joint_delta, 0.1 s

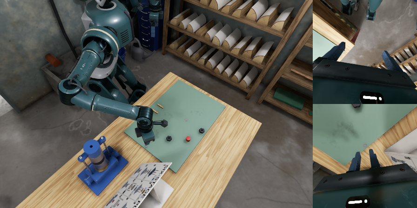R joints 36 96 -50 96 -87 76 -29, 342 -550 85, 0 0 -100, 52 -86 0, 26. L joints 110 36 -78 130 -62 97 -82, 271 98 273, 0 0 -100, 0 100 0, 110. Torso joints 388. Base. Camera 443 -971 937, -8 60 -79, 99 16 2

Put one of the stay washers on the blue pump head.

R491494492496495484501500 L500499500500500500500500 B500500500
